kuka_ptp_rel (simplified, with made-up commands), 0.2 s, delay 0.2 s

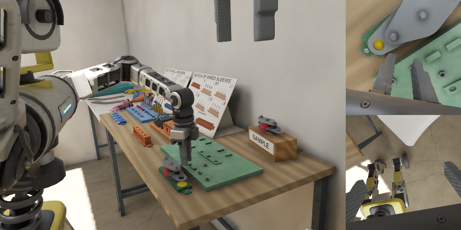R joints -22 147 49 78 -41 107 -148, 398 -243 1310, 0 0 -100, 0 -100 0, 110. L joints 101 51 -115 112 -89 73 24, 404 215 921, -1 1 -100, 58 81 0, 24. Torso joints 434. Base. Camera 246 -583 1308, 15 95 -27, 98 -18 -9

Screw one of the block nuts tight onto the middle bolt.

R: PTP_REL {A1 0.04, A2 -0.04, A3 0.00, A4 0.06, A5 0.00, A6 -0.01, A7 0.02}
L: PTP_REL {A1 -1.94, A2 -1.39, A3 0.57, A4 -3.86, A5 0.03, A6 -1.06, A7 14.96}
